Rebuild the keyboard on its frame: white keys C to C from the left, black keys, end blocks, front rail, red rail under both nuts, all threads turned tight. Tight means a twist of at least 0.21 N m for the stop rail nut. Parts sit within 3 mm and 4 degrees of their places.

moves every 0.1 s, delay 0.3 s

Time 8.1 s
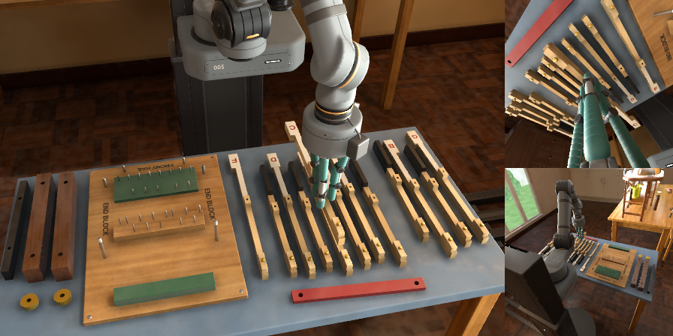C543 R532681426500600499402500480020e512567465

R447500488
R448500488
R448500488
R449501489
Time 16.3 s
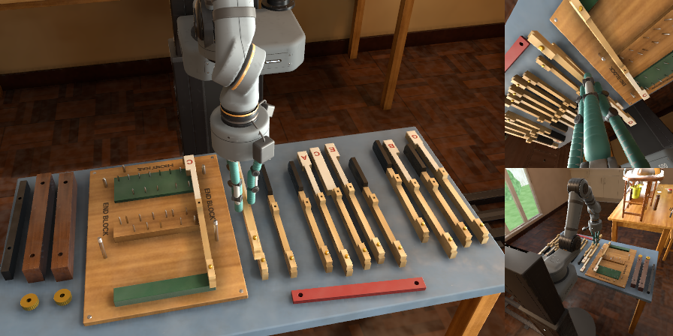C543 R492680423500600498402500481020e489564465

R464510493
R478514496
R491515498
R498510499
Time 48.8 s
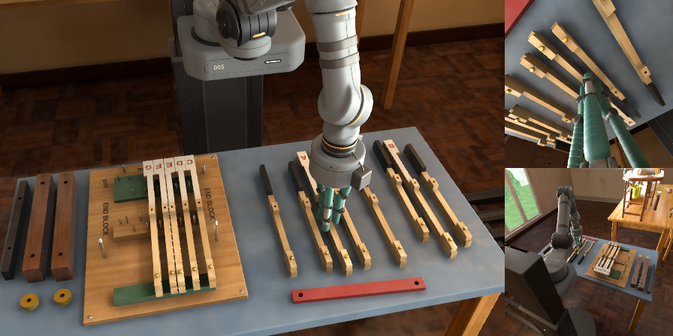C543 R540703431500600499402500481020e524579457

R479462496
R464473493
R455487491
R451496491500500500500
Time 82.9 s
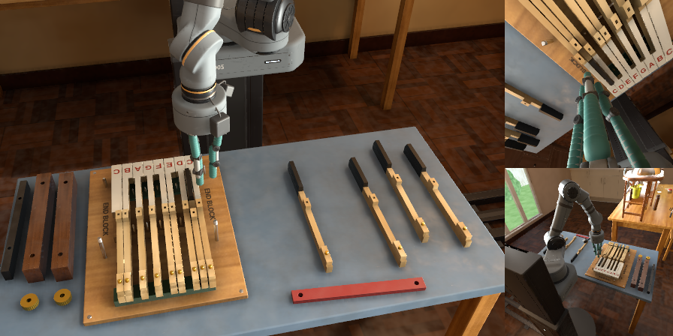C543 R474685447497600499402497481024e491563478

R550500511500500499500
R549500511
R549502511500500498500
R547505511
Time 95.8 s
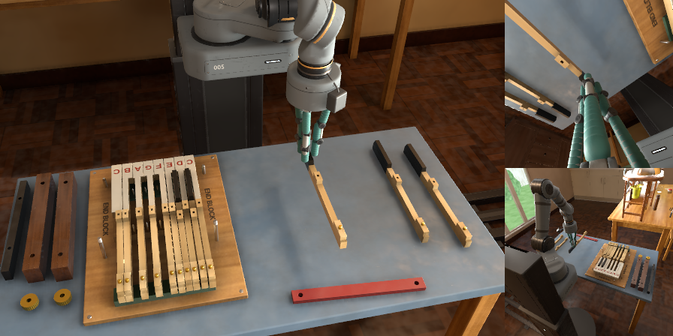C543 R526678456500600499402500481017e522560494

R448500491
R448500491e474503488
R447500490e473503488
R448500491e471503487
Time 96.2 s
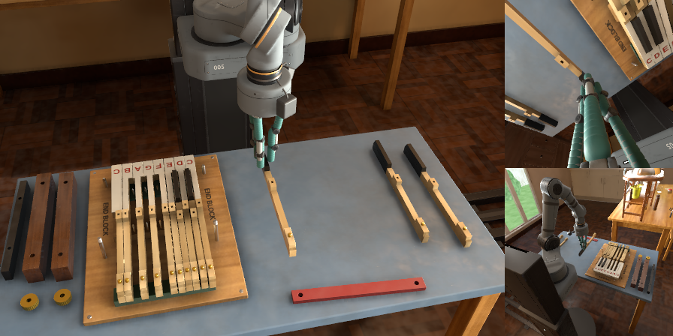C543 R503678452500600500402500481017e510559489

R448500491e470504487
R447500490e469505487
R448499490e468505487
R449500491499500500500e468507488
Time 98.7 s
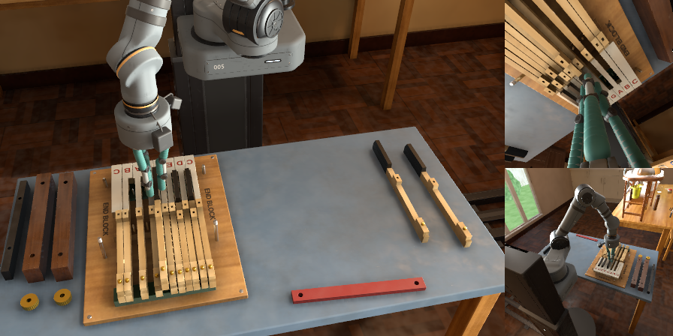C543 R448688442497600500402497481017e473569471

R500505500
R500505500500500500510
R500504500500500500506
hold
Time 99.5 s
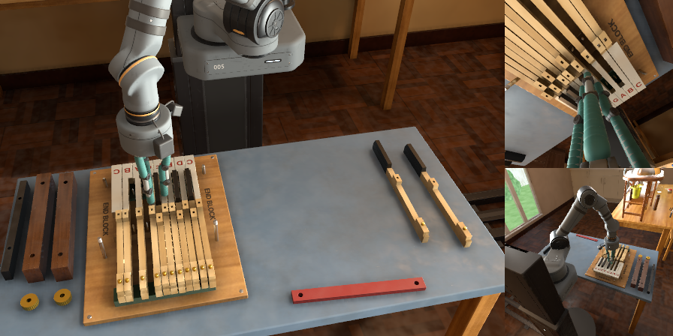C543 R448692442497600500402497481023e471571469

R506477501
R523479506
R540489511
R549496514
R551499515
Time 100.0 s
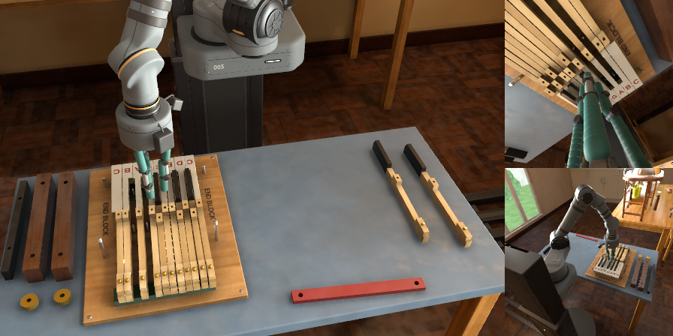C543 R449689442497600500402497481023e474568471

R551499514500501499500
R551500514
R551500514
R551500514
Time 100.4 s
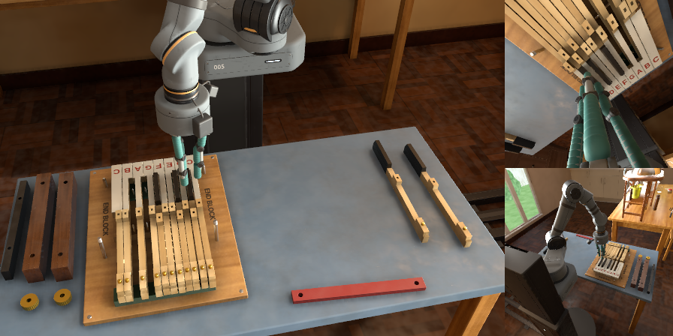C543 R469684448496600499402496481023e488563478

R550500514501500499500
R551500514
R551500514e532502519
R551500514e532504521
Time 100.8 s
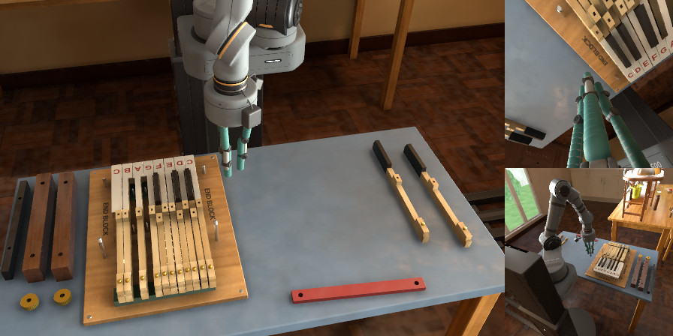C543 R491684454497600499402497482023e502561484

R551500515500501499500e529503518
R550500514e527500515
R550500514
R552500514
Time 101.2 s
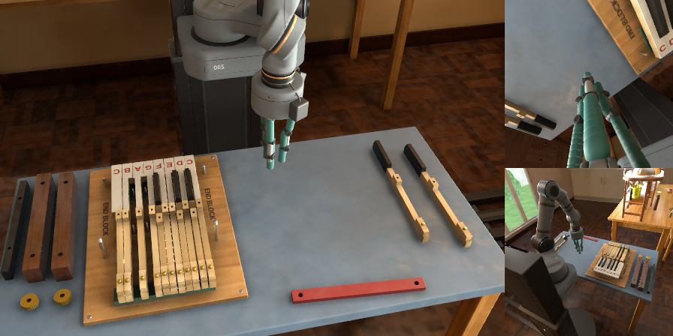C543 R514684460498600500402498482023e516562492

R552500514500500499500
R551500514
R551500514
R550500514
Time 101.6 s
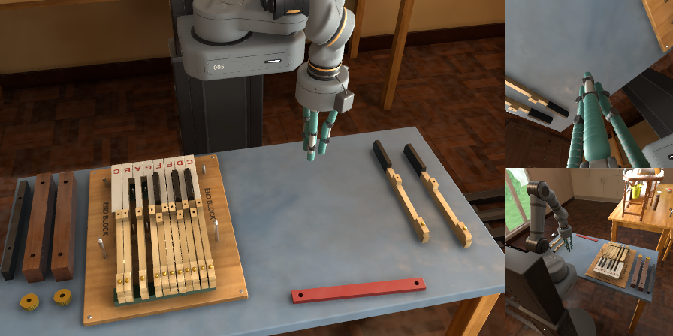C543 R536684467498600500401498483023e529562498

R550502514500501498500
R549504513
R540512510
R529520507
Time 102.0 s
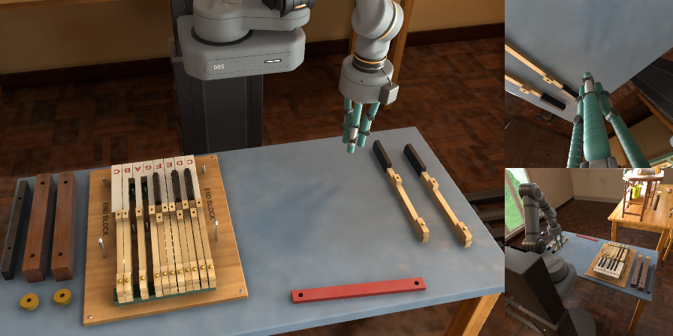C543 R559684473498600500401498483023e541565504

R516522504
R506518501
R500510499
R499503499
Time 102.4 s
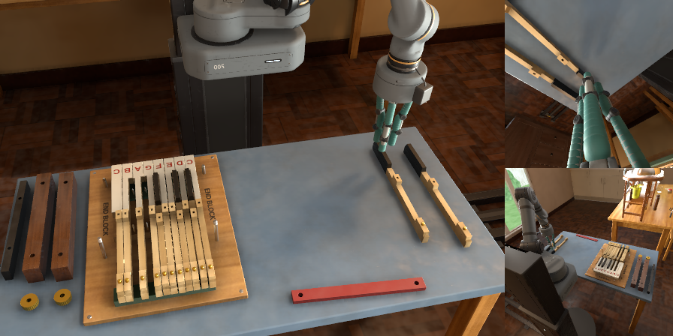C543 R575688478499600500401499484023e552571505

hold
hold
R500506500
R500513501
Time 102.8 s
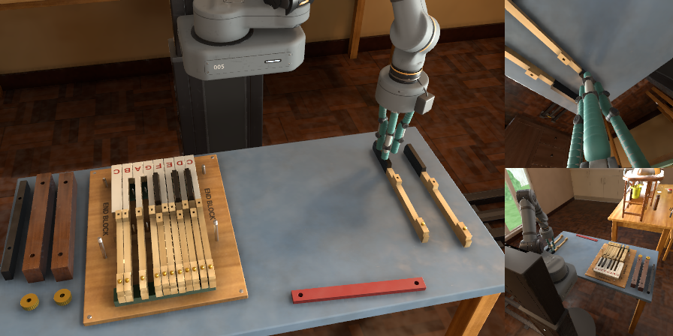C543 R578694478500600500401500484023e555573503

R500514501
R500510500
R500505500
hold
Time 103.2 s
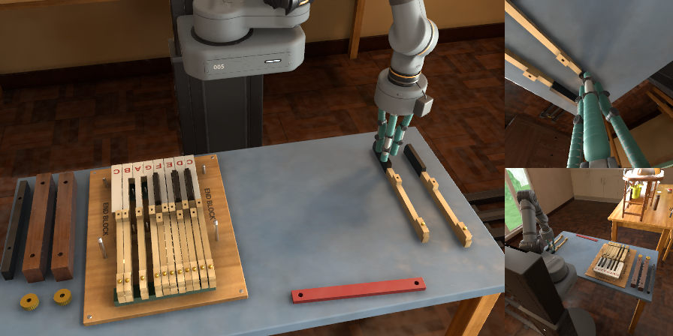C543 R578697478500600500401500484023e556575502

hold
R500500500499500500489
hold
R500500500500500500500
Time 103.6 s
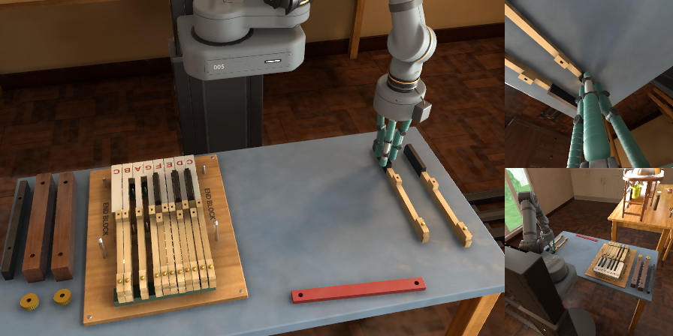C543 R578700478500600500401500484023e557577501

hold
R500500499
R500500499500500500494
hold
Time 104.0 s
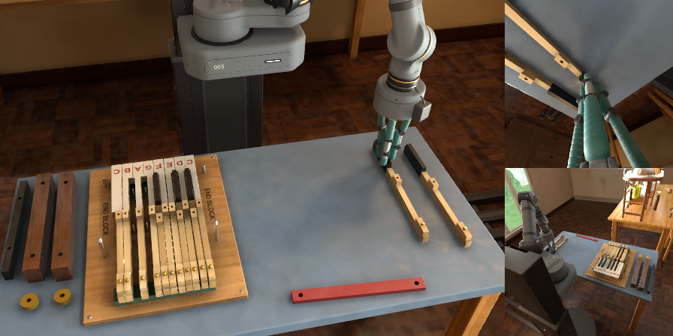C543 R578700479500600499401500484019e557577501

hold
R500487500
R500472500
R496459500
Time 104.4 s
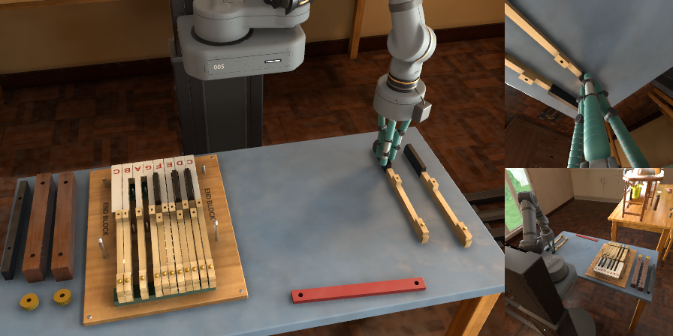C543 R578700478500600499401500484017e557577501

R490455498
R476463493
R460475489
R451489486e472490498
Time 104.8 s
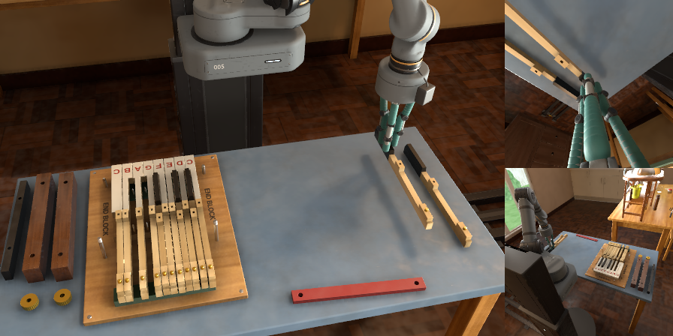C543 R577687478501600499401500484017e552570505

R448497486501500501500e474494494
R448500486e476495491
R447500485
R447500485501499501500
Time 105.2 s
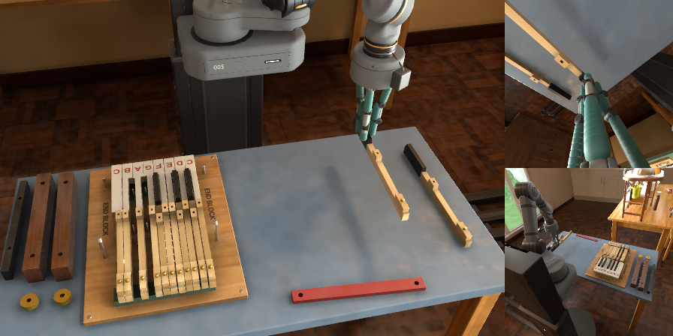C543 R562678474501600499401501484017e539562508

R446500485
R447500485
R447500486
R448500486
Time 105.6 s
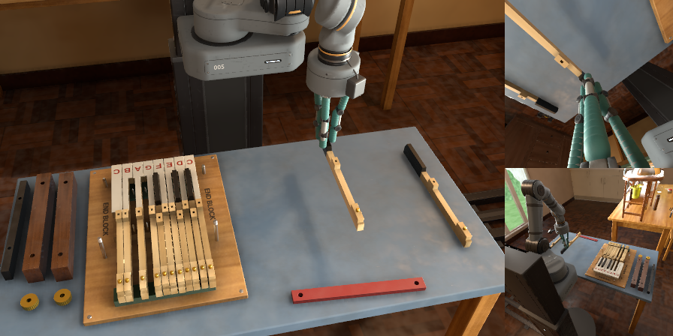C543 R537677467501600500402501483017e528559504

R448500486
R447500485500499501500
R447500485
R447500485
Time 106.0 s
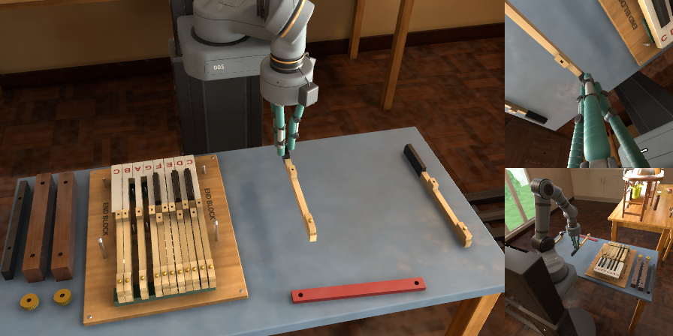C543 R514677460500600500402500483017e516558498

R448500486
R448500486
R448500486
R448500485
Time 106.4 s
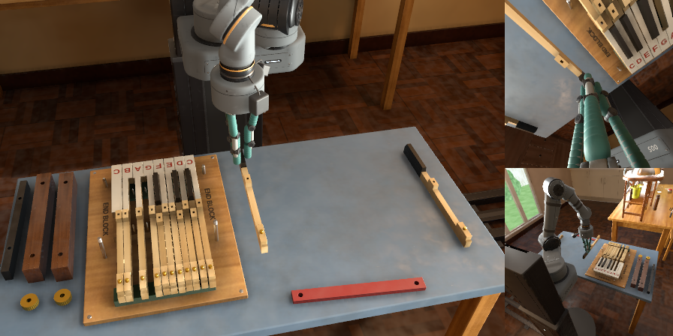C543 R490677454500600501402500482017e504559490

R448500485e470510484
R448500485500499501500
R450501487
R455504487
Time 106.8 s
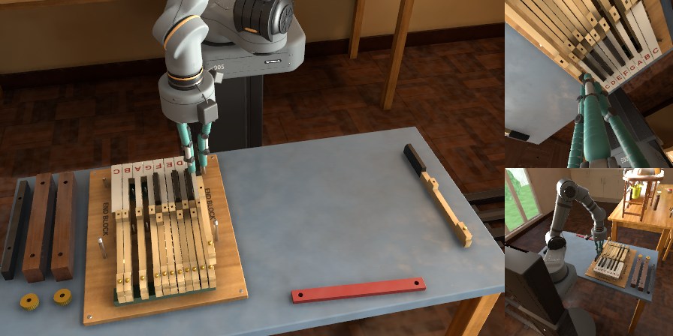C543 R467677447500600501402500482017e490561482

R463508490
R477513494
R490515497
R497510499
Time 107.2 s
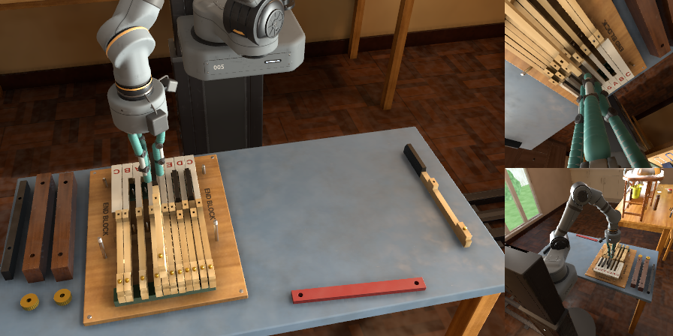C543 R448678442499600502402500481017e476566475

hold
hold
hold
hold
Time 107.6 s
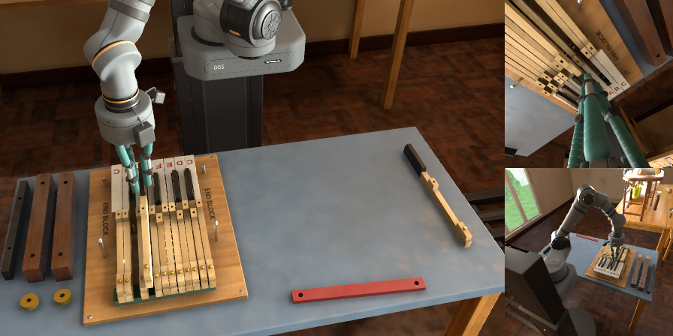C543 R442684440499600501402499481017e470569471

R501502500500500501500
R501503500499500502500
R500504500
R500505500
R500506500
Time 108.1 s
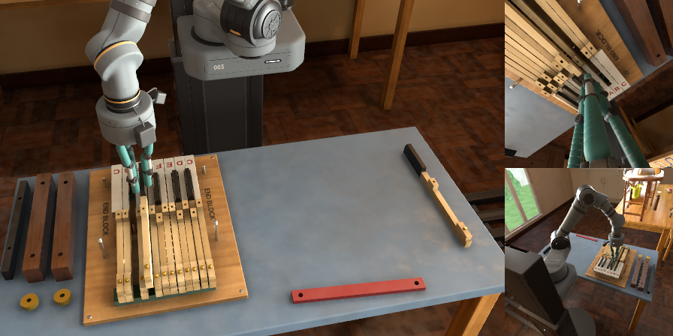C543 R442684440498600501402498481017e470569471

R500506500
R500505500
R500505501
R500506500
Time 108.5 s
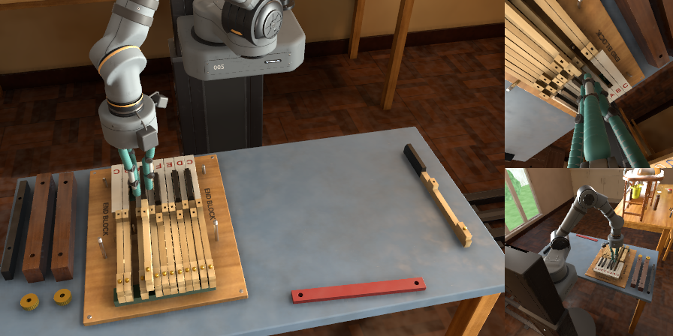C543 R442686440497600500402497481017e470570471

R500506500
R500505500
R500504500500500500510
R500503500500500500506
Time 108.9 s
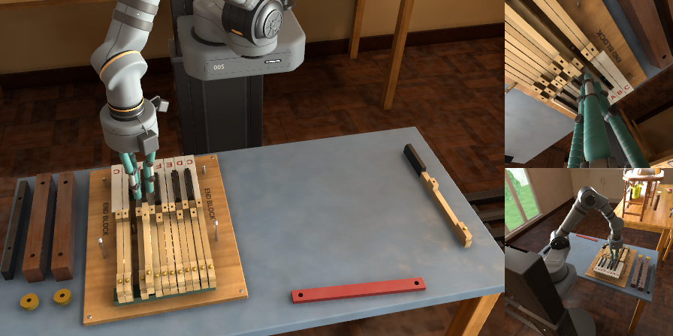C543 R442689440497600500402497481017e469571470

hold
hold
hold
hold
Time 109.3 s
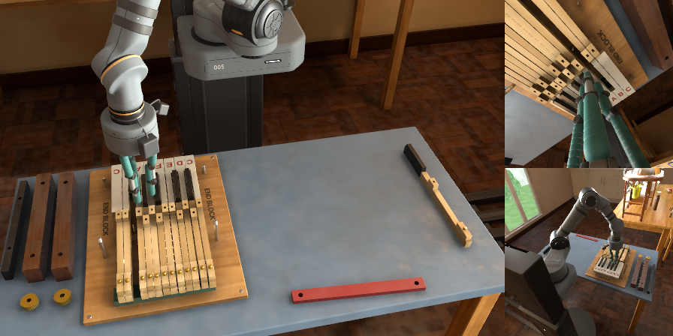C543 R442691440497600500402497481023e469572469

R504489501
R511480502
R527483506
R542492509
R551498511
R552500511
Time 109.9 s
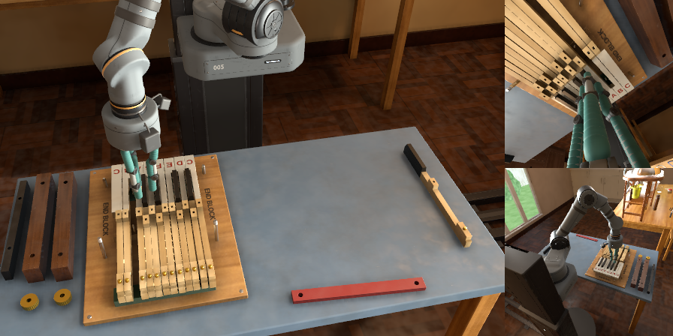C543 R444686441497600500402497481023e471570471

R551500512
R551500512
R552500511
R551500511
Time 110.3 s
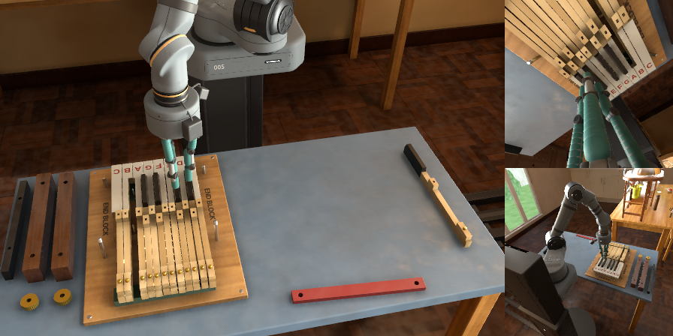C543 R462684445497600500402497481023e486565477

R552500511
R552500511
R551499512
R552500512500500498500
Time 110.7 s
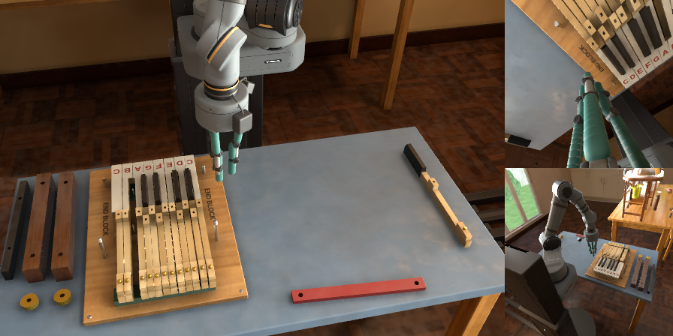C543 R487684450496600500402496481023e500563482

R551500511
R551500511
R551500511
R552500511e528505514
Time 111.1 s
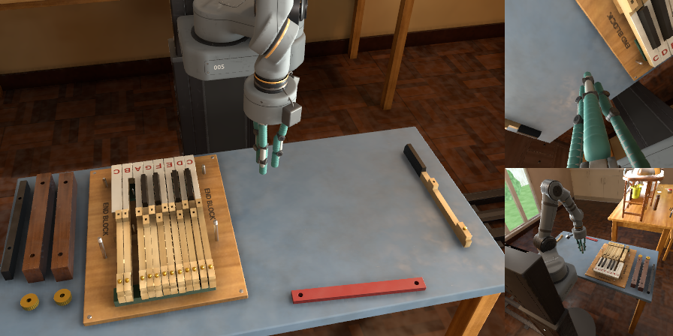C543 R510684456497600500402497481024e514562488

R551500511e528506514
R551500512
R551500511
R551501510
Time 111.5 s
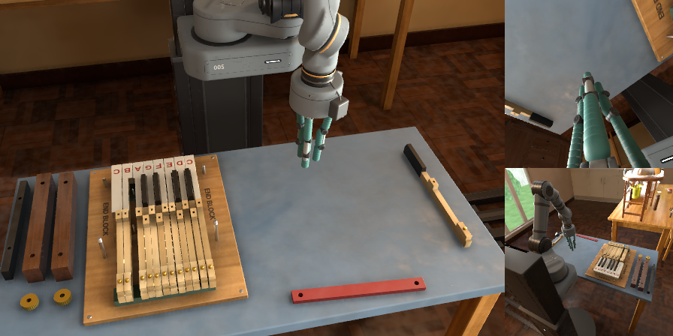C543 R533684460498600500402498481023e527563494

R551501510
R551500511
R552500511500499498500
R552500511
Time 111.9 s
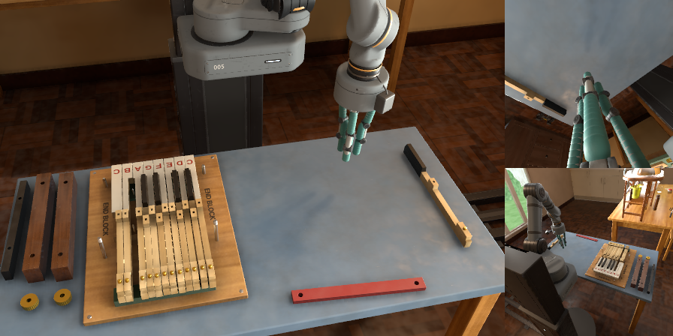C543 R555684466498600500402498481023e539566498

R551501511
R549504511
R540512509
R529520505499500498500
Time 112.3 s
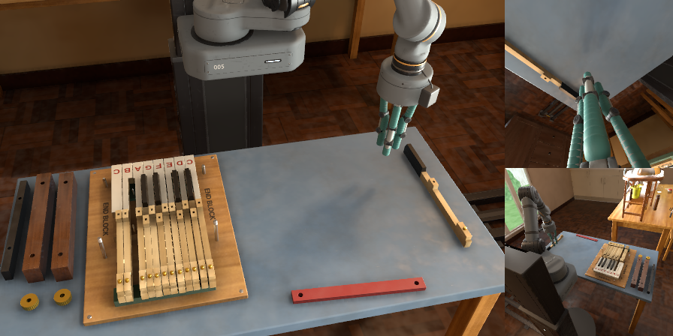C543 R578684471499600500402499481023e551570502

R516522502
R506518501
R501510500500500499500
hold
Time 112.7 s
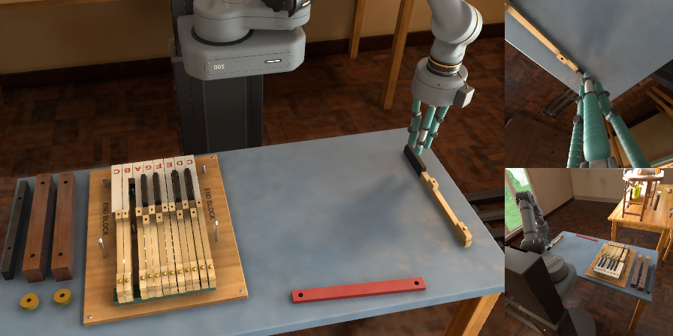C543 R596689475499600500402499481023e562578503

hold
R499500499
hold
hold
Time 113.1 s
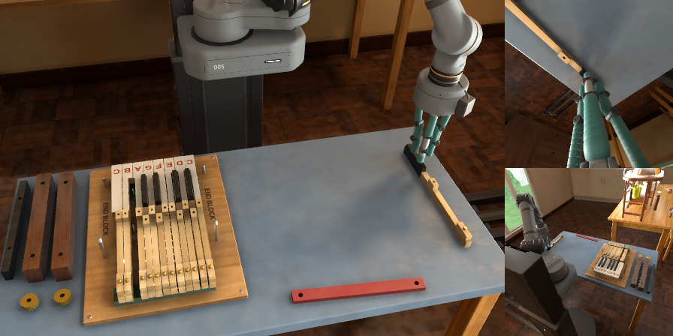C543 R598694475500600500402500481023e564581502

R499506500
R499512500500500501500
R500513499
R500510499
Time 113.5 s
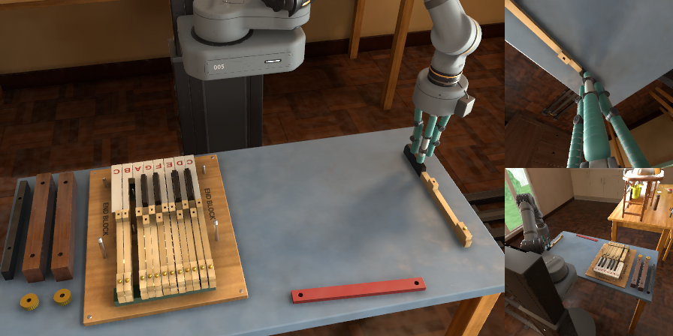C543 R598694475500600500402500481024e564581502

R500506500
hold
R500500500
R500500500500500500489
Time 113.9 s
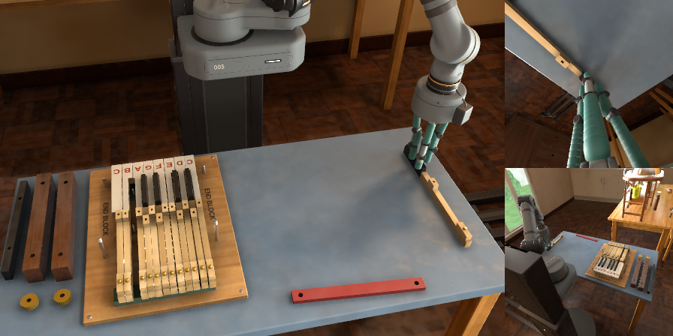C543 R597699475499600500402499481023e566584500

hold
hold
hold
hold
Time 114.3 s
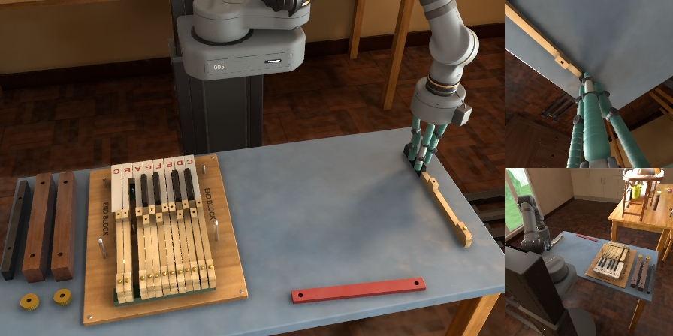C543 R597700475499600500402499481023e566584500

R500500500500500500494
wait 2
R500487500
R499472500
R496459499
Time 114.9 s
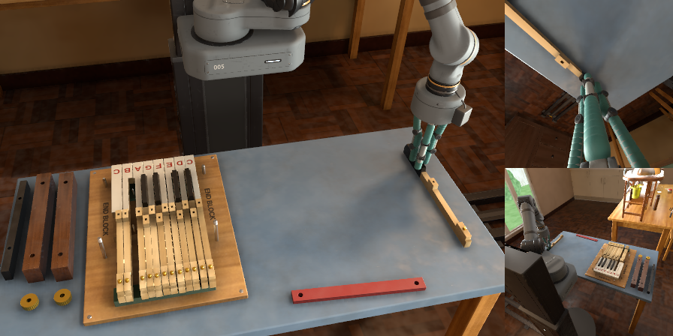C543 R597700475499600500402499481017e566584500

R490454498500500500500e480477513
R475463494e474477509
R459476491
R449489488
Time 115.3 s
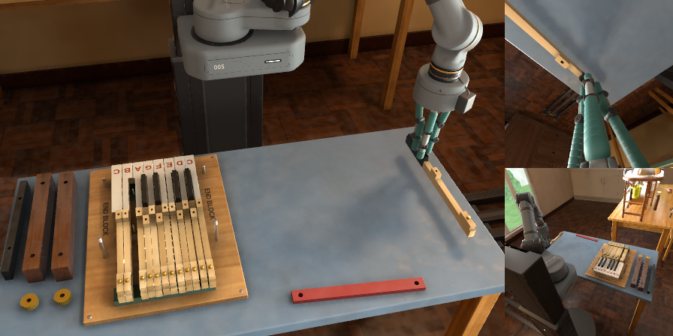C543 R597689475500600499402500481017e562577503

R447497488
R446500488
R446500489
R446500488
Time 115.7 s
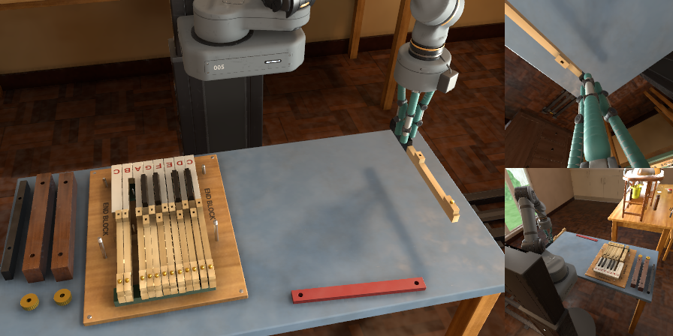C543 R581678471501600499402500481017e549568505

R446500488
R446500488501500501500
R446500488
R446500488
